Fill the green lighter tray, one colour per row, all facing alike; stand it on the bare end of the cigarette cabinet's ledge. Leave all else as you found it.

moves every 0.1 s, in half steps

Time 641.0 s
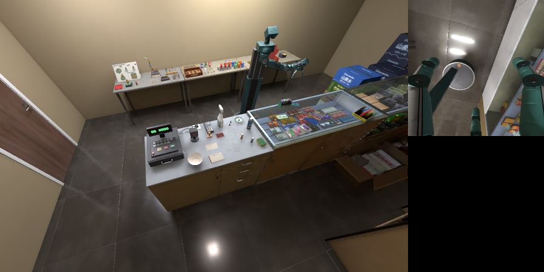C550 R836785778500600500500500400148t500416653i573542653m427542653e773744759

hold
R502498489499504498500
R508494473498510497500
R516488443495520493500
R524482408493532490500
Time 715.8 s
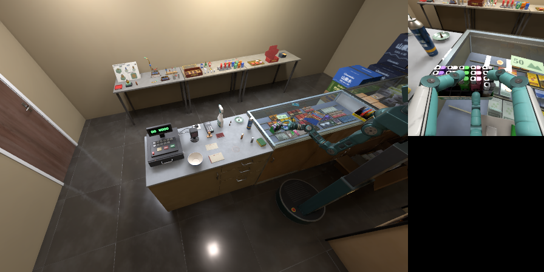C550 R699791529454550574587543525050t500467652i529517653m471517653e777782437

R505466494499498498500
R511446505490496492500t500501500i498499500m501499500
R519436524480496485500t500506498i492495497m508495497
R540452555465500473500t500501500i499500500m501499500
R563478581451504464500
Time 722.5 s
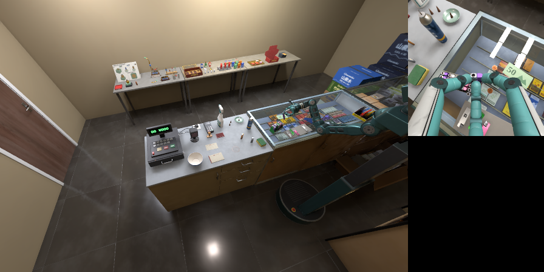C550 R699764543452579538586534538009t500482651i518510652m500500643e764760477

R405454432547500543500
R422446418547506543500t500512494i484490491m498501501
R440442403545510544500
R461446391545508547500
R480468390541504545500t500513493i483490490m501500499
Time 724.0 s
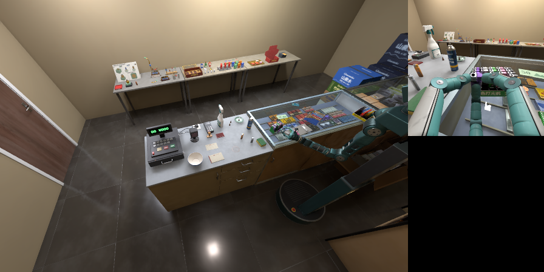C550 R690787505447512584577550541017t500481652i518510652m491505648e786784424

Rt500507497i492495497m499500500
R498500501
R500498500498500501500i492494496
Ri491494496
hold
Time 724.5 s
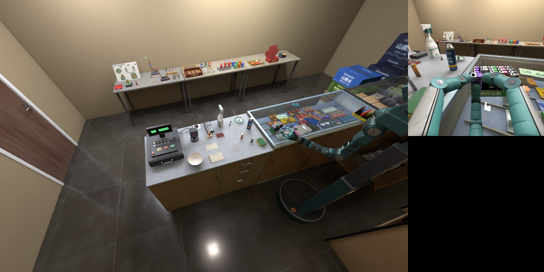C550 R690788506448512584576550540017t500481652i519511652m491505648e785784424

Rm490506503
hold
Rm490506503
Rm490506502
Rm490506501
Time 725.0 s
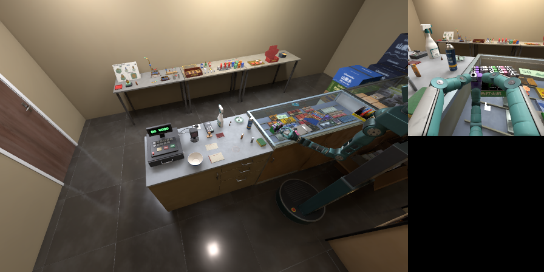C550 R690788506448512584577550540026t500481652i519511652m480512651e785784424

Rm490506501
Rm490506501
hold
hold
hold
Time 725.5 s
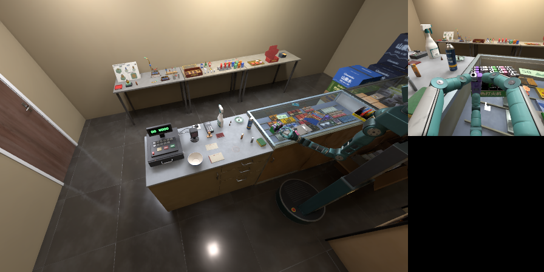C550 R690788506448512584577550540035t500481652i519511652m467519653e785784424

R496500505503500501500
R492500510504502502500
R490502514
R489504515
R488506518
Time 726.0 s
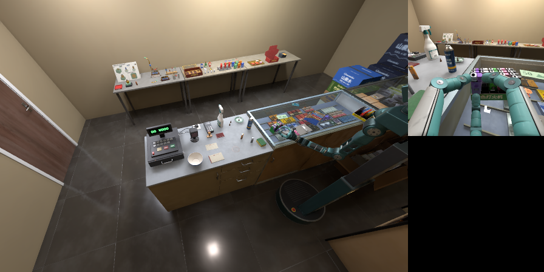C550 R688788509448510585576550541036t500481652i519511652m467519653e782783427

R490508517
R494510512
R497512507
R499510503
R500508500
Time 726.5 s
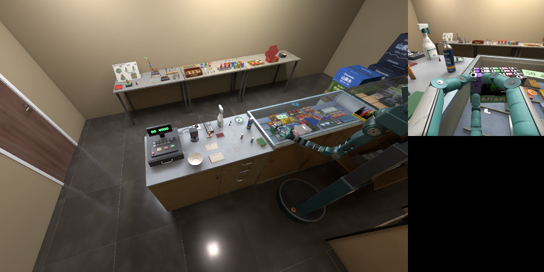C550 R686791512448510585576550541036t500481652i519511652m467519653e780783429

R501506497
R501504497
R501502497
R502502496
hold
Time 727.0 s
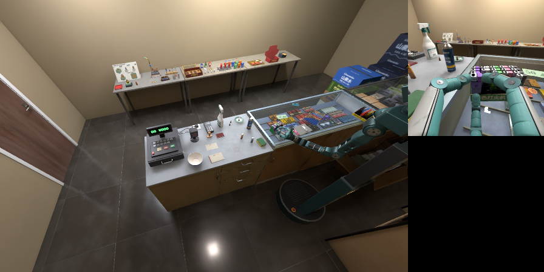C550 R686792511448510585576550541036t500481652i519511652m467519653e780783429

R502502499
R500500500496500498500
R498498501491500494500
R496496505487500492500
R494496509484500491500
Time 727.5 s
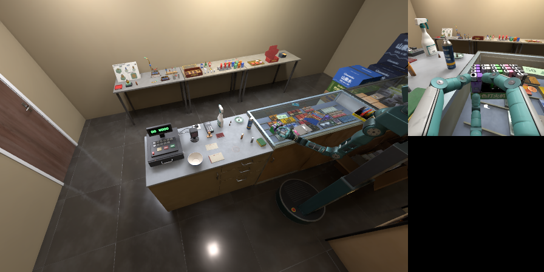C550 R686792511449517584578550538036t500481652i519511652m467519653e780783428

R494496512483500490500
R494496512483500490500
R495496511484500491500
R492498510483500490500
R492500510482500488500
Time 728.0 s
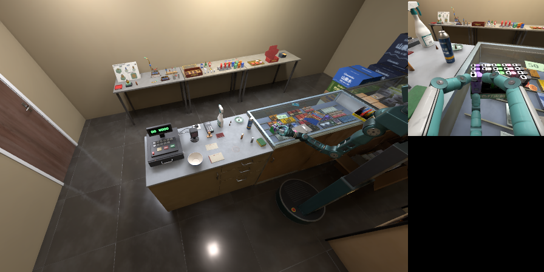C550 R684791514451534580583547531036t500481652i519511652m467519653e778783431

R497500509487502492500
hold
hold
hold
Rt500504498i494497498m499501500
Rt500501500i499499500m499500500
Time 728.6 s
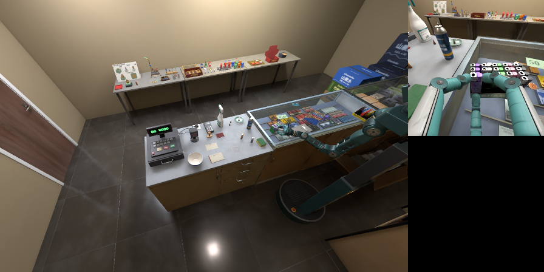C550 R684791515453540579585546527036t500481652i519511652m467519653e776782432

Rt500499500i501500500
Rt500498500i501501500m499501500
Ri501501499m498501500
Rt500498500i502501500m497502500
Rt500490500i508505500m495503500
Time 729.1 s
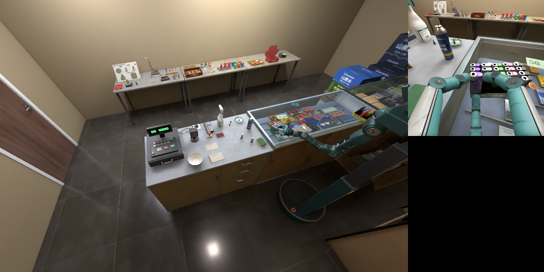C550 R684791515453540579585546527041t500478652i521512652m465520653e776782432

Rt500489500m497502500
Rm499500500
Rm502499500
Rm504498500
Rm504497500
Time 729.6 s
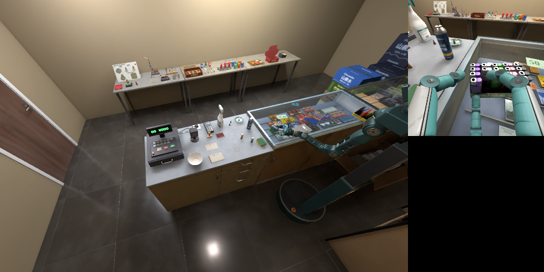C550 R684791515453540579585546527056t500467652i528516653m463522653e776782432

Rm505497500
Rm504497500
Rm504497500
Rm504498500
hold
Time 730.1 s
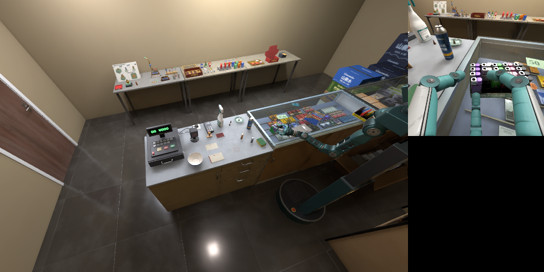C550 R684791515453540579585546527051t500467652i528516653m469518653e776782432

hold
hold
R501486494500498500500t500503501i496498500m504498500
R503468491t500504501m505497500
R502444496492496496500t500504500i496497500m505497500
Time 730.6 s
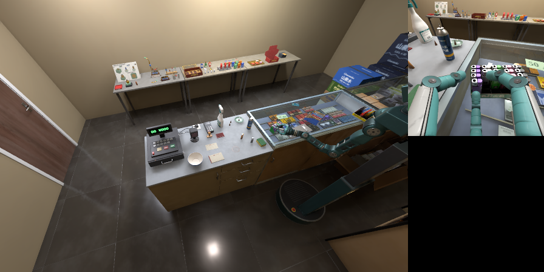C550 R684788514452540578584546528044t500470653i526515653m474515653e776782432

R501428512485496489500t500503499i496498499m504497499
R508430543474498479500t500509497i489493496m511493496
R517448571463502472500t500503499i497498499m503498499
R543474587454508466500t500506498i493496497m507496497
R570496588447512461500t500497502i505503502m495503502
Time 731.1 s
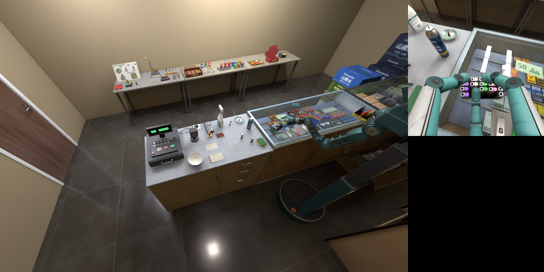C550 R689774527464568563593534517027t500477651i518511650m482511651e763775451

R589510577443514464500
R601516562443514467500
R609516546444514468500
R614512535445512473500t500499500
R615510525447512476500
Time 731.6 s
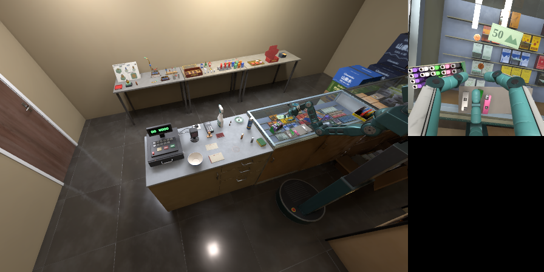C550 R714778541493596526599509495036t500474653i523513652m477513652e762758478

R618508516448512478500
R618510506449512479500
R616514500453510481500
R614528492454510483500
R608542484457510486500
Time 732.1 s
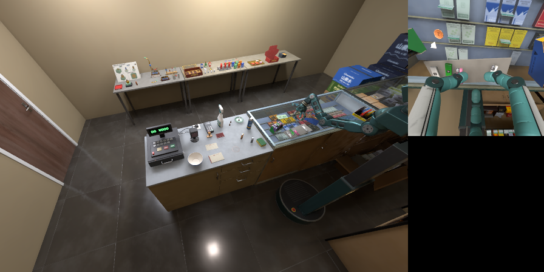C550 R750783542513596474597483485036t500473653i523513652m477513652e773745493

R598552476459510490500
R581554476465508492500
R549550483479504495500
R519538492493502497500
R502522496
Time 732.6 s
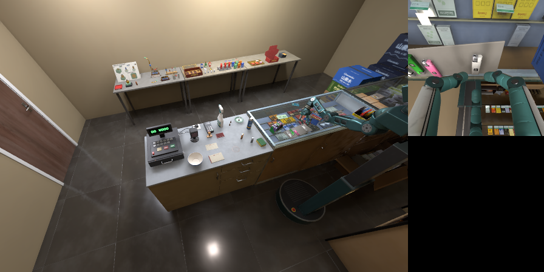C550 R768795536516585449595473485036t500473653i523513652m477513652e781741497

hold
hold
hold
R503510501504502502500
R504522499507506503500
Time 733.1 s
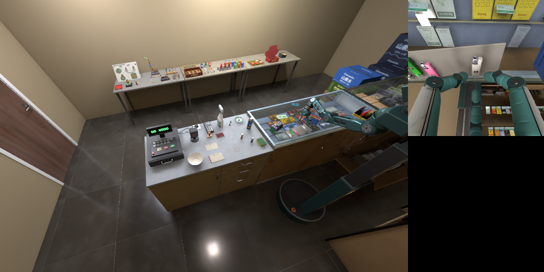C550 R768797536515586451595474484036t500473653i523513652m477513652e781742496

R508536497509508503500
R508544497512508504500
R504540499508506502500
R500530500
R500516500
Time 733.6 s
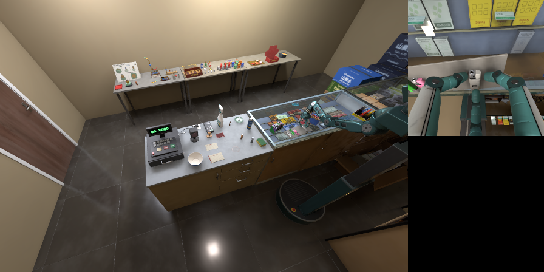C550 R769806536511589456595477477036t500473653i523513652m477513652e783749492

hold
R501504502500500500500
Rt500498501
hold
Rt500501501i498499501m502499500
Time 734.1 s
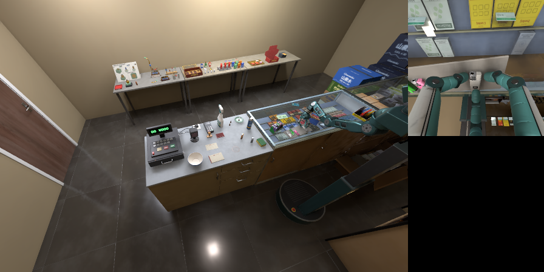C550 R769807536510589456595478477036t500475652i523513652m477513652e783749492

Rt500504500i496498500m504498500
hold
R502506499t500505500i495497500m504497500
Rt500504500i496498500m504497500
Rt500504500i499499500
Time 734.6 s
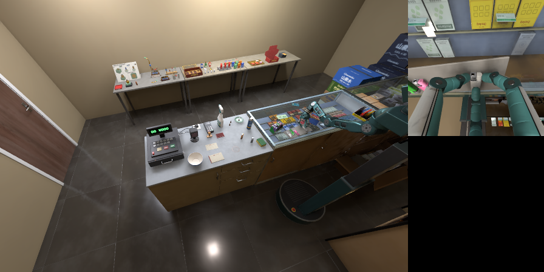C550 R768807536510589457595478477025t500479653i519511653m483510653e783749492

Rt500507497i490494495m509495495
Rt500515492i480488488m518489488
Rt500519490i475486484m521488485
Rt500517491i477487486m514492491
Rt500519491i476486485
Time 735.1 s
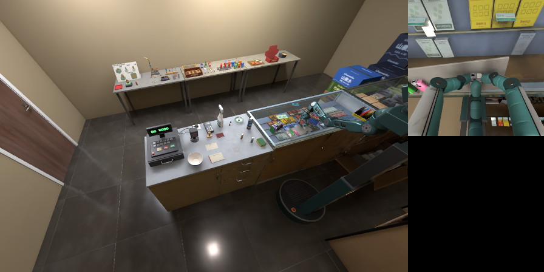C550 R769807536510589456595478477012t500481651i517510651m504498639e783749492

Rt500518491m501499501
Ri477487486m499501502
R502498499t500516492i478487487m498501502
R498482501t500516493i479488488m497501502
R491462504501498502500t500513495i483490491m495503504
R467434513510494508500t500507497i490494495m490506506
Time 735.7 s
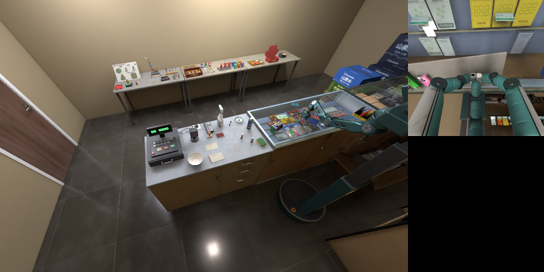C550 R768804537510589457595478477010t500481652i517510652m501499642e783749492

R443414520522490514500t500506498i492495497m489506507
R423406522530486518500t500506498i493496497
R410410518533482523500t500508497i490494496m498501502
R400418511535478527500t500510496i488493495m502499499
R395428502539476529500t500511495i487492493m504498497
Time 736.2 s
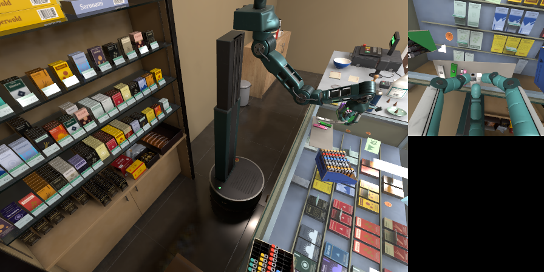C542 R687675464496599513419504441015t500480652i517510652m493504648e629647483

R582444579486476448500i486492493m504498497
R583458590486476444500t500511495i485491492m503498498
R580472597484478440500t500512495
R575478601485482438500
R565474606483486434500t500511495
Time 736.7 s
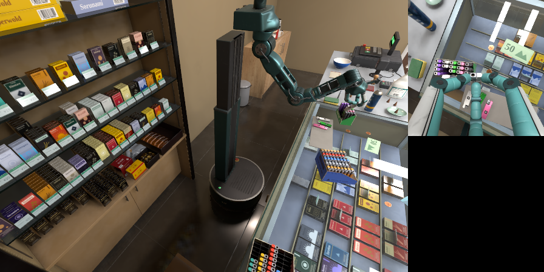C542 R711665489547588502443532424012t500480652i517510652m496502645e627658498

R550464610483490432500
R526450612482498430500i486492493m499500500
R504440609482502428500
R482452609486500426500
R467476603490496430500
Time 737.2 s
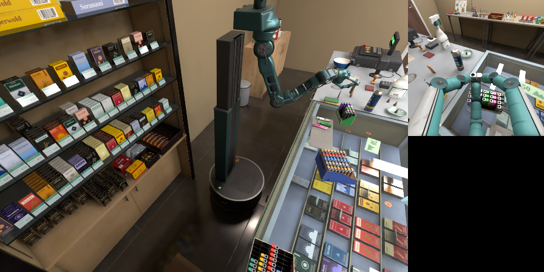C542 R714651520592540493473548417013t500480652i517510652m496502645e608674518

R460518574494500445500
R457558540496508459500
R457594505498518478500
R460612482499526492500
R471616469496524500500t500508496i490494495m497502502
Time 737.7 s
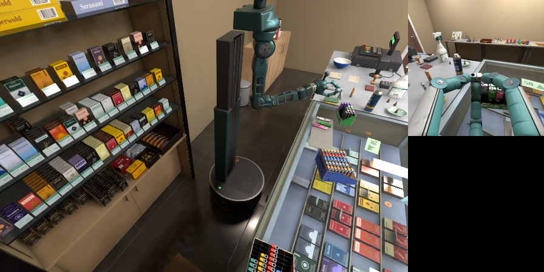C542 R704667525597515481476552418013t500480652i517510652m496502645e579680526

R485608468495520506500t500504498i494496497m493504504
R503574476497514506500
R516540486498506502500t500506498i493496497m496502502
R513516493t500507497i492495496m501500500
Ri491495496m502499499
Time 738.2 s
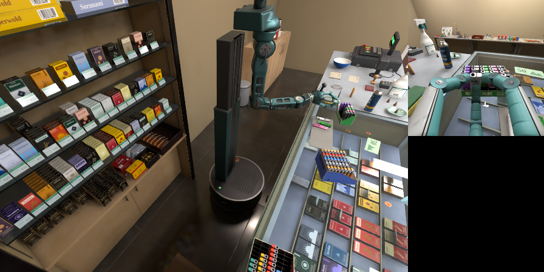C542 R704685519594517471466549420018t500480652i517510652m490506649e578680526

hold
hold
hold
R502500500m492505504
Rm491505502
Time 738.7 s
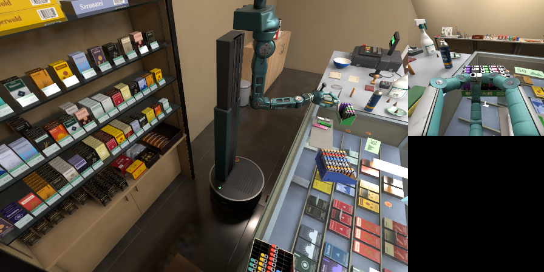C542 R704685520594517471466549420019t500480652i517510652m488507650e578680526

Rm491505502
Rm491505501
Rm490506501
Rm490506501
Rm490506501
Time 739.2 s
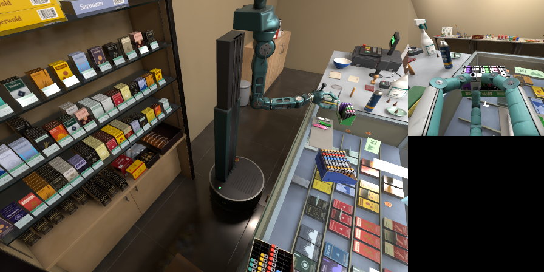C542 R704685520594517471466549420030t500480652i517510652m474515652e578680526

Rm489506501
hold
hold
hold
hold
R508498497498502498500
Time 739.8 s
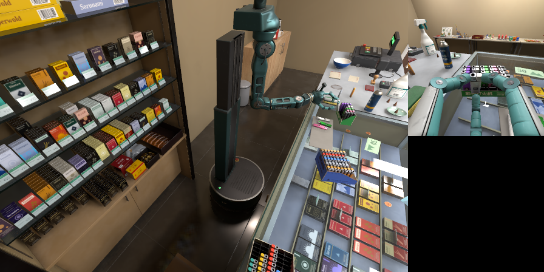C542 R704685520594517471466549420037t500480652i517510652m465520652e578680526

R519498494496502496500
R525500493498502496500
R527504491
R525506493
R519508494
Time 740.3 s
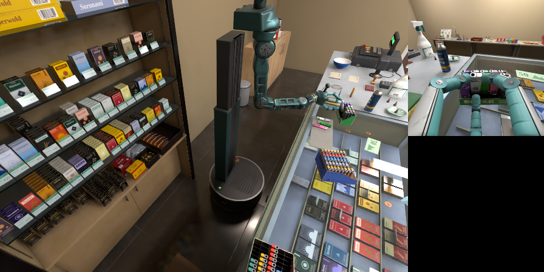C542 R710685518594515469466549420037t500480652i517510652m465520652e584680526

R510510497
R506512499
R502510500
R500508500
R500506500
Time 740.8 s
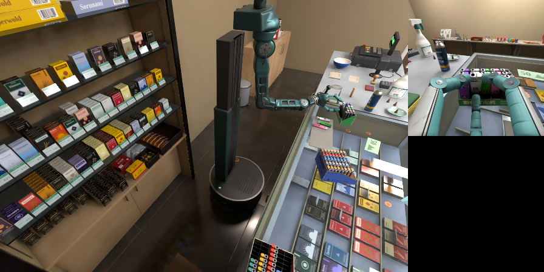C542 R712688517594515470466549420037t500480652i517510652m465520652e586680525

R498504500
hold
R496502502
R496502502
R496502502
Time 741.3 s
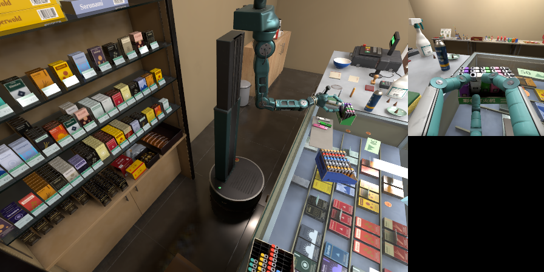C542 R711689517594515470466549420037t500480652i517510652m465520652e586680525

R500500502501500506500
R504498500503500510500
R508496497504498517500
R513494495506498521500
R515492494508500523500
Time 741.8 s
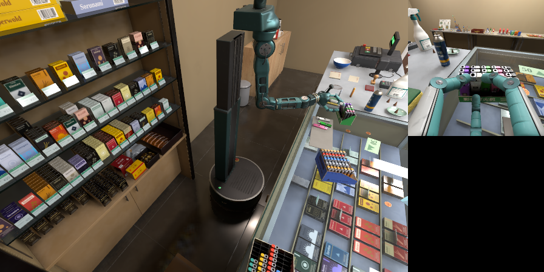C542 R713688517592526471462547420037t500480652i517510652m465520652e587680525

R517496494509502525500
R515498494508502523500
R513500495506500521500
R506502497505500513500
R502500498
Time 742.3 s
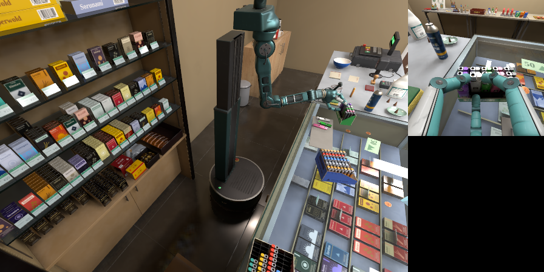C542 R716688516586544472453544423037t500480652i517510652m465520652e593679524

hold
hold
Rt500503499i495497498
Rt500501500i499500500
Rt500499500i501500500m499501500
Rt500499500i501501500m498501500
